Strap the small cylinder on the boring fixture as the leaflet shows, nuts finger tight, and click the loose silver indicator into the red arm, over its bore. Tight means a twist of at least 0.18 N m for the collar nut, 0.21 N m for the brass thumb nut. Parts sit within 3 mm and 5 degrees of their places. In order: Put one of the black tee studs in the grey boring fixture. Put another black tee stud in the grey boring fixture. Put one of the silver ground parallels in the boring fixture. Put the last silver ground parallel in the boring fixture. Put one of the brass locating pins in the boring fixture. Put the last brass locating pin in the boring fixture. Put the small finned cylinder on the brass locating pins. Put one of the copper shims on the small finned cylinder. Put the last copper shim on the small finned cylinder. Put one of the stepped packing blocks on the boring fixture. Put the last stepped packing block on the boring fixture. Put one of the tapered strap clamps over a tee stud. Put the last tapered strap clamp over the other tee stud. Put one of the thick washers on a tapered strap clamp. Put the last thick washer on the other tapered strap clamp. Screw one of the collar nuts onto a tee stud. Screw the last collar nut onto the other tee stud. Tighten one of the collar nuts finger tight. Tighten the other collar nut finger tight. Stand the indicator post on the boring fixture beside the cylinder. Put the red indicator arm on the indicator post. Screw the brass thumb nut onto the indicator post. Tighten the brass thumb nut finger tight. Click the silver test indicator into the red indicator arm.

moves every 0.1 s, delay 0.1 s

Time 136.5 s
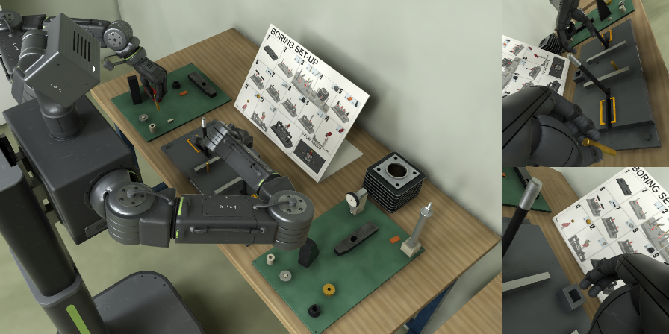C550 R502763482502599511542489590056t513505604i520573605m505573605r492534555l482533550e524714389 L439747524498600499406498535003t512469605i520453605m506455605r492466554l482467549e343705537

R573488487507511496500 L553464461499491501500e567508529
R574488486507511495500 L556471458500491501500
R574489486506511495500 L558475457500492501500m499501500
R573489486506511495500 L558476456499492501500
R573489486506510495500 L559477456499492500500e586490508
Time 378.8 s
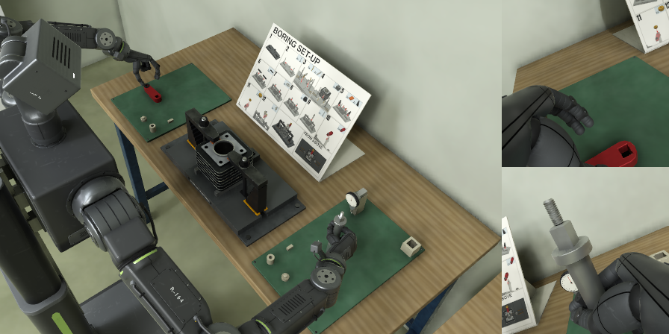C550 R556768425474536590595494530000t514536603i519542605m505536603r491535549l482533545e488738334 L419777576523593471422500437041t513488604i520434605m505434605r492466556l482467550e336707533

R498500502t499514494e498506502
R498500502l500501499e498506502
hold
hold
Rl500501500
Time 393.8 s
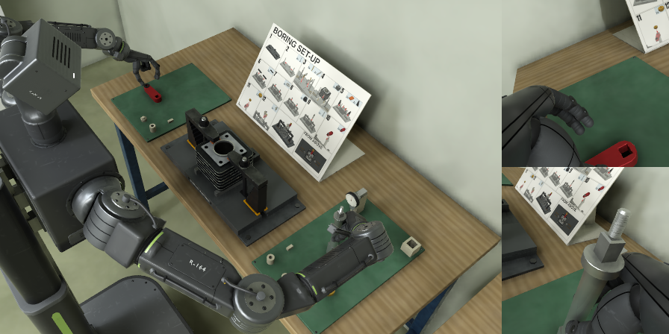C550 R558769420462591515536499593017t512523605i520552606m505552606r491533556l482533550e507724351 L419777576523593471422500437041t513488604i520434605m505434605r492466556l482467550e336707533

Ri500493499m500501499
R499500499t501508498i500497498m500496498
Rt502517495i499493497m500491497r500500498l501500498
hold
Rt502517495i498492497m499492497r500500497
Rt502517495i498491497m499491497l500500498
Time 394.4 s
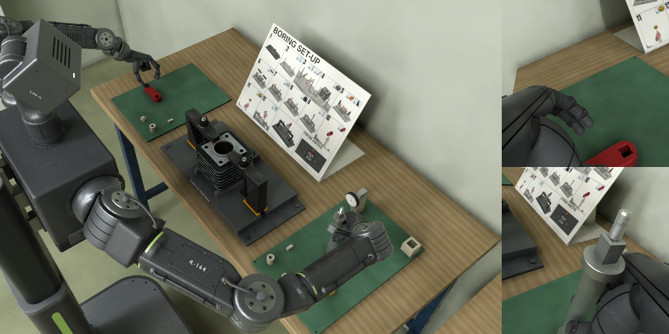C550 R558769420462591515536499593013t513524604i520549605m505550605r491533553l482533548e507724351 L419777576523593471422500437041t513488604i520434605m505434605r492466556l482467550e336707533

Rt502518495r500500498
Rt502518494m499490496r500500498l500500498
Rr500500498
Rt502519494i498490496r500500498l500501498
R499498499m500490495r500500498
R499494499t502519493r500500498l500501498
R499491499t502520493i497490496m500489495r500501498
R499488499t503522492i497489495
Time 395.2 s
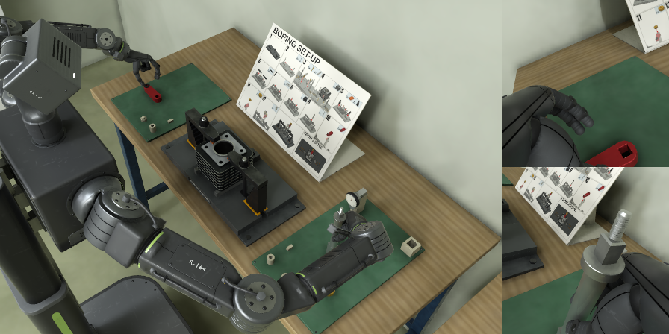C550 R558769420462591515536500593012t512524604i521549605m505550605r492533549l482534544e507724351 L420777576523593471422500437041t513488604i520434605m505434605r492466556l482467550e336707533

R499488499t503523491i497488495m500488494r500501499l500501499
Rr500501499
R499492500
Rr500501499
hold
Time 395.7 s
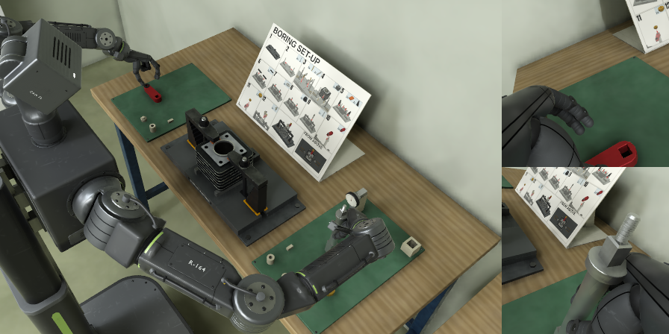C550 R558766420462591515536499593012t512524604i521549605m506550605r492535548l482535543e507723350 L420777576523593471422500437041t513488604i520434605m505434605r492466556l482467550e336707533

R499497499
hold
R499498499
R498498500
R495497506500499500500
R490495514499499500500
R482493528498497500500e505498509
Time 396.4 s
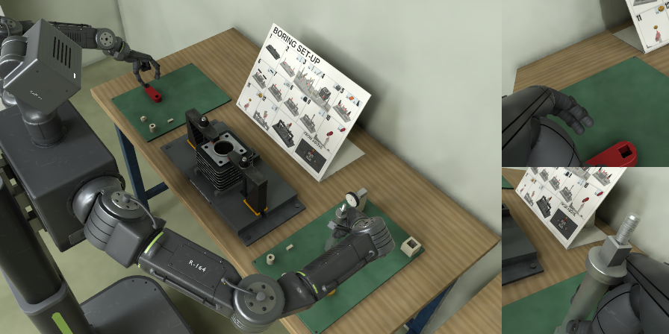C550 R557766422462591515535500594012t512524604i521549605m506550605r492535547l482535543e507723350 L420777576523593471422500437041t513488604i520434605m505434605r492466556l482467550e336707533

R476491539497497501500t504523491m498487493r500501499e507498513
R471490547496496501500
R468489551496496501500
R467488552496495501500
R467488552496495501500
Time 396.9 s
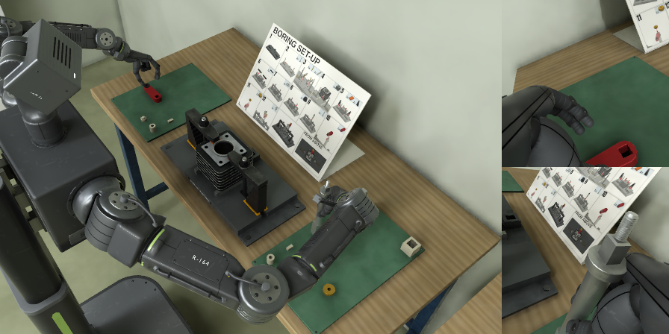C550 R547763438460591508531505595012t512524604i520549605m504549605r492536547l482535543e509723356 L420777576523593471422500437041t513488604i520434605m505434605r492466556l482467550e336707533

R467488552495495500500
R467489552495495500500
R467489553496495500500e510498539
R467489553496496500500
R467489552496496500500
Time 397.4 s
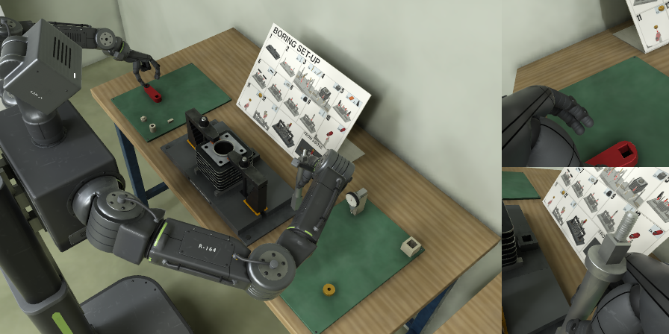C550 R534760459460591500524511596012t513524604i520549605m504549605r492536546l482535543e513723370 L419777576523593471422500437041t513488604i520434605m505434605r492466556l482467550e336707533

R467489552496496500500
R467488552496495500500
R466489552496495500500e502494552
R467488552496495500500e501486552
R467489551495495500500e498483554
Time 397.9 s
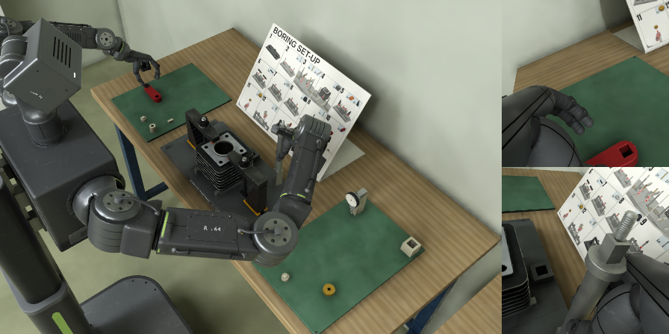C550 R522756479460591491518517597012t513524604i520549605m504549605r492536546l482535543e515721388 L419777576523593471422500437041t513488604i520434605m505434605r492466556l482467550e336707533

R467488551496496500500e495484555
R467489551496496500500e492481557
R467491551496496500500e488480558
R469493548496496500500
R476501536497497499500
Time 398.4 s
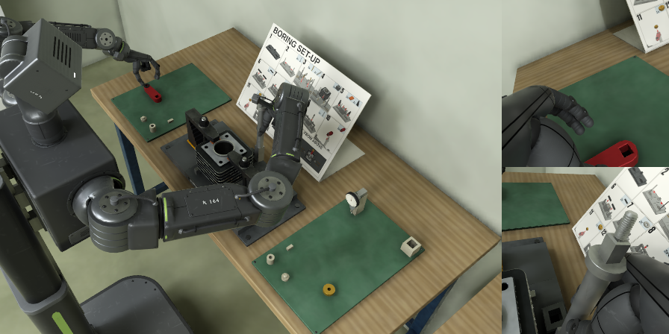C550 R509753499460590483512524596012t513525604i520549605m504549605r492536546l482535543e511714410 L419777576523593471422500437041t513488604i520434605m505434605r492466556l482467550e336707533

R485508523
R493509510t503522492m500486492
hold
hold
hold
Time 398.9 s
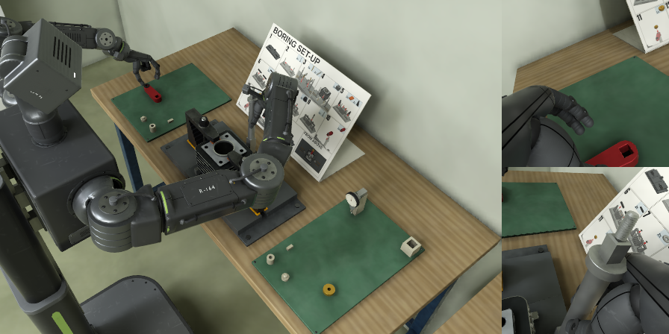C550 R505756505461590481511525596012t513524604i521549605m505549605r492536546l482535543e509715416 L419777576523593471422500437041t513488604i520434605m505434605r492466556l482467550e336707533

hold
hold
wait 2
R500497497
hold
hold
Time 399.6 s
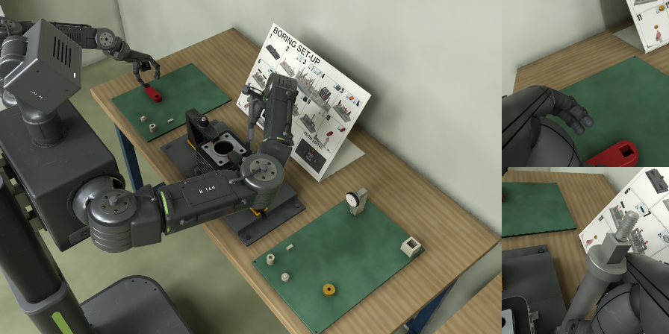C550 R505756505461590481511525596012t513524604i521549605m505549605r492536546l482535543e509715416 L419777576523593471422500437041t513488604i520434605m505434605r492466556l482467550e336707533

hold
R499498498500499500500
R499499498
R499500498501498501500
R500502499501497501500
R500503499502496501500
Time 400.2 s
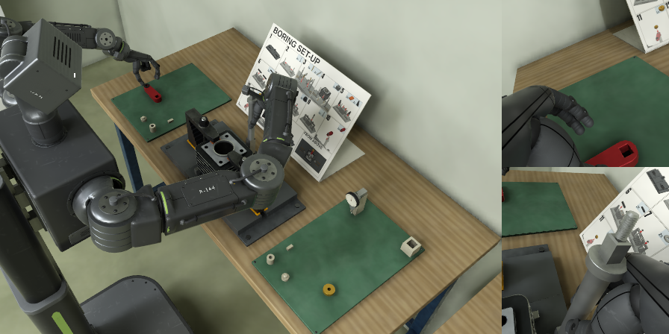C550 R505756504461590481510525596012t513524604i521549605m505549605r492536546l482535543e509715416 L419777576523593471422500437041t513488604i520434605m505434605r492466556l482467550e336707533

R500503499502496501500
R500502498
R500501498501498501500
R500501498
R500501501
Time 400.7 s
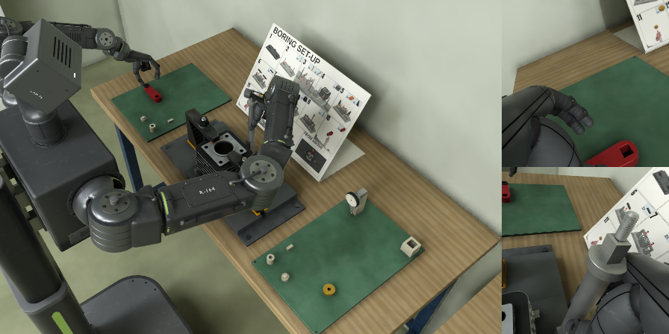C550 R505758504460590481505523597012t513524604i521549605m505549605r492536546l482535543e508717417 L419777576523593471422500437041t513488604i520434605m505434605r492466556l482467550e336707533

R500500503
R501499505
R501498504
R500498500503500499500
R499497495506500499500
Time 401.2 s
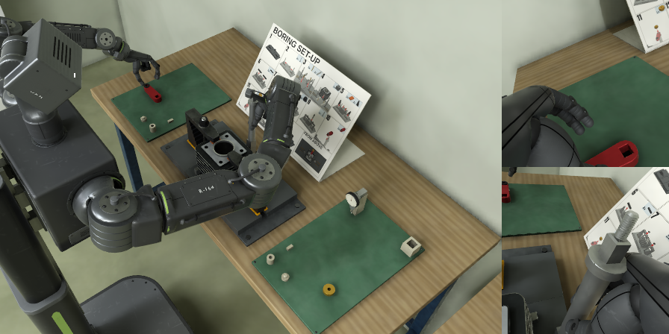C550 R506759506460590481505523597012t513524604i521549605m505549605r492536546l482535543e507717419 L419777576523593471422500437041t513488604i520434605m505434605r492466556l482467550e336707533

R499497491509500499500
R498497490510500499500
R499498489510500499500
R498498489510500499500
R498498489509500499500t501523492
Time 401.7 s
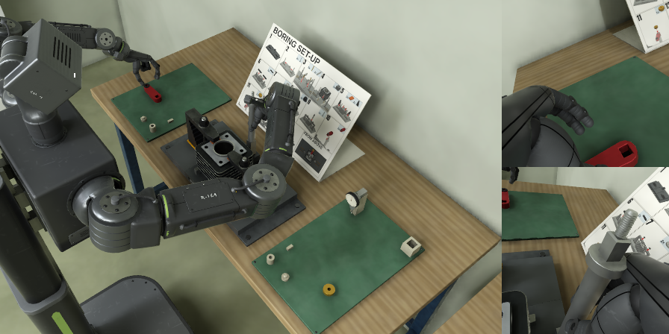C550 R505759504462592491505512599012t514524604i521549605m506549605r492536546l482535543e510720410 L419777576523593471422500437041t513488604i520434605m505434605r492466556l482467550e336707533

R498499490509500499500
R499499489509500499500
R499500490508500499500
R499499491507500499500
R498500493505500500500
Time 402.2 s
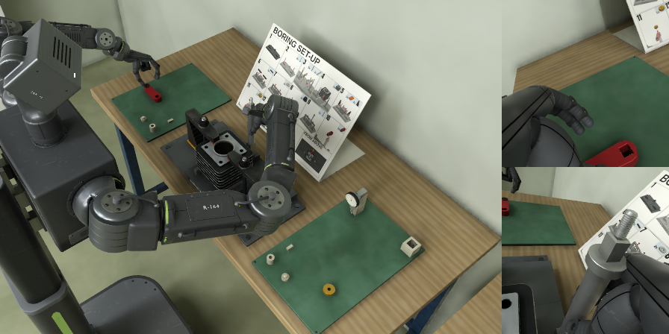C550 R505759501463593501505501600012t513524604i521549605m506549605r492536546l482535543e512723402 L419777576523593471422500437041t513488604i520434605m505434605r492466556l482467550e336707533

R499501494503500500500
R499503495
R500504496501502500500
R500506497e500500498
R500506497500502500500
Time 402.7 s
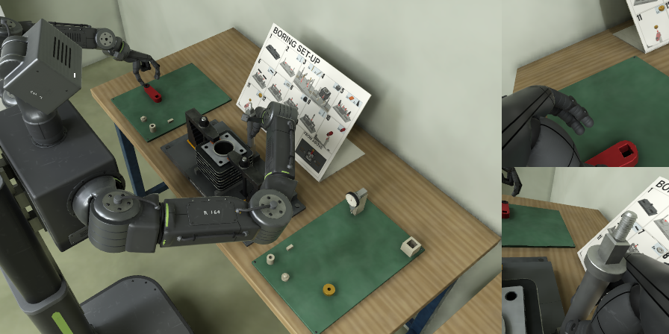C550 R505761499463593505506497600012t513524605i521549605m506549605r492536546l482535543e512724400 L419777576523593471422500437041t513488604i520434605m505434605r492466556l482467550e336707533

R500506498
R500506498
R500506498
R500506498
R500506498
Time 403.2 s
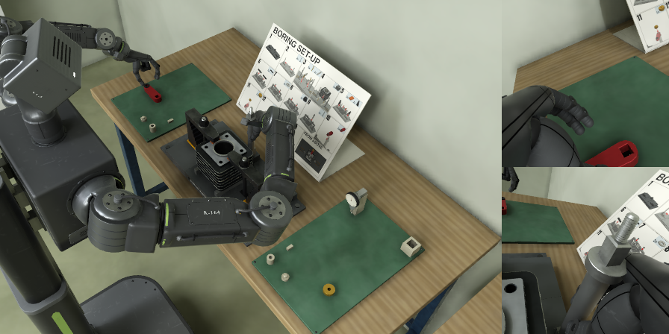C550 R505764499463593505507497600012t512524605i520548605m506549605r492536546l482535543e512725399 L419777576523593471422500437041t513488604i520434605m505434605r492466556l482467550e336707533

R500506499
R499506499
R499506499
R499505498
R500505498
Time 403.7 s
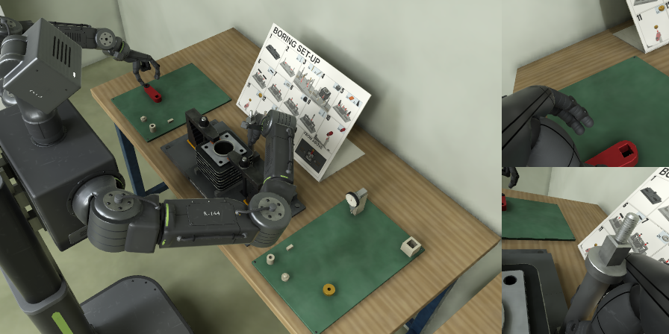C550 R505767499463593505507497600012t512524605i520548605m506549605r492536546l482535543e512727399 L419777576523593471422500437041t513488604i520434605m505434605r492466556l482467550e336707533

R500504498
R500504498
R500504498
hold
hold
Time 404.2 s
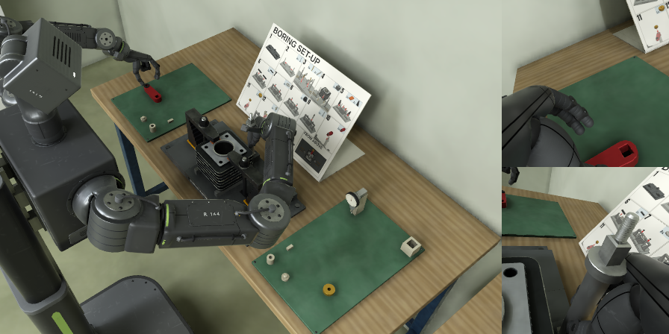C550 R505769499463593505507497600012t512524605i520548605m506549605r492536546l482535543e511728399 L419777576523593471422500437041t513488604i520434605m505434605r492466556l482467550e336707533

hold
R500498499
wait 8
R499501498t502514496i498494498m499492496 L500507498
R499502498500499500500t500501500i500499500m500499500 L500516498
Rt500499500i500501500m500501500 L501526497
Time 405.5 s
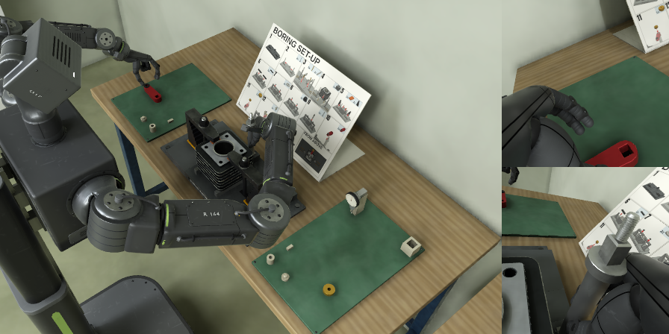C550 R505769499463593505507497600013t513523605i520549605m505549605r492536546l482535543e511728400 L419778576523593471422500437041t513488604i520434605m505434605r492466556l482467550e337707533

Rt500498500i500501500m500502500 L501532498t500497500i500503500m500503500
Rt500498500i500502500m500502500 L501531498t500494500i500505500m500505500
Rt500498500i500502500m500503500 L500526498i500505500
Rt500494500i500510500m500509500r500499501l500500501 L499517498t500495500i500505500m500505500
Rt500490499i500514499m500514500r500498505l500498504 Lt500496500i500505500m500505500
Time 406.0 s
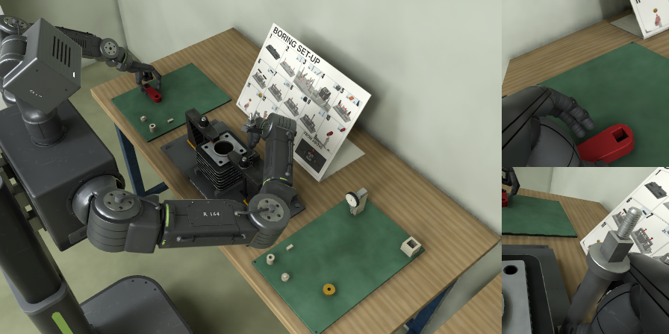C550 R505770499463593505506498600019t512520605i521552606m505552605r492536546l482535543e511728400 L420789575523593471422500437032t513483604i520439605m505438605r492466556l482467550e342708536

Rt500493499r500499504l500499503 Lt500496500i500505500m500505500
Rt500496500i499507500r500499506l501498504 L500500499t500496500i500505500m500505500
Rl500500502 Lt500496500i500499500m500505500
Rr500499504 Lt500501500m500505500
Rt500501500l500500501 Lt500496499i499503499m500501499
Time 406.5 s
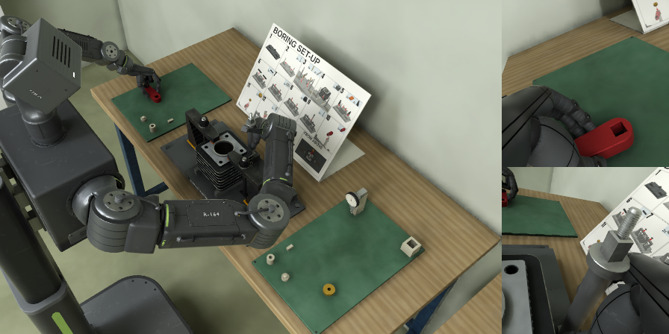C550 R505770499463593505506497600041t512512605i520566606m505566605r492534554l482534548e511728400 L420790576523593471422500437024t513479605i520442605m506444606r492467556l482467550e342709536

R501500499l501499502 Lt501489497i499507498m499504498r500500498l500500498
R506499498l501499502 Lt501482495i499510498m499507497
R512498497 Lt502481494i499509498m499508497r500500497l501500498
R520496497l500500501 L500496499t501485496i499508498m500506498l501500498
R525494496 L500492499t501488497i499507498m500505498r500500498
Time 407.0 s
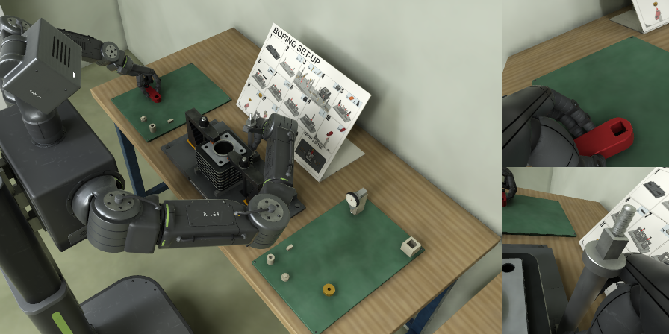C550 R507770499463593505506498600040t512513604i520566606m505566605r492533555l482533550e511728400 L420790575523593471422500437020t513477604i520444605m505445605r492467553l482467548e342709536

R526485497 L500487499r500500498l500500498
R524477496 L499483498r500500498l500500498
R519473497 L499483498r500500498
R513474497 L499485498r500500498l500500498
R507482498 L500489499t502485496i499508498m500506498r500500498
